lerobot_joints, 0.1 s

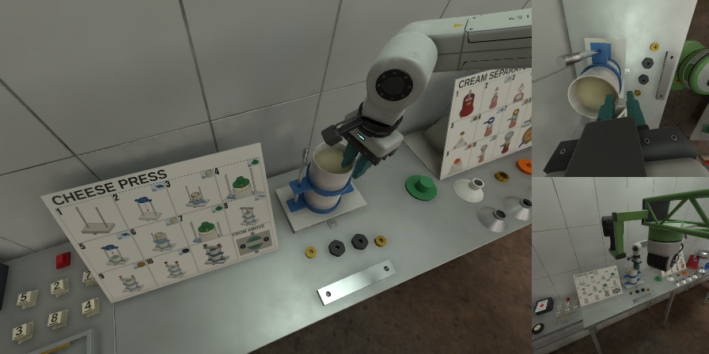R joints 67 96 -111 105 -90 68 -64, 736 -120 235, 1 -1 -100, -98 -21 -1, 24. Torso joints 609. Base. Camera 508 169 668, 52 -20 -83, -36 -93 0
{"j1.pos": 66.6, "j2.pos": 95.8, "j3.pos": -111.4, "j4.pos": 105.3, "j5.pos": -90.5, "j6.pos": 67.8, "j7.pos": -64.0, "grip.pos": 25, "t1.pos": 609.2, "forward.pos": 0.0, "left.pos": 0.0, "turn_left.pos": 0.0}

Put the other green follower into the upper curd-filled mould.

{"j1.pos": 70.4, "j2.pos": 97.7, "j3.pos": -111.1, "j4.pos": 111.8, "j5.pos": -90.9, "j6.pos": 67.5, "j7.pos": -61.7, "grip.pos": 25, "t1.pos": 609.1, "forward.pos": 0.0, "left.pos": -0.1, "turn_left.pos": 0.0}
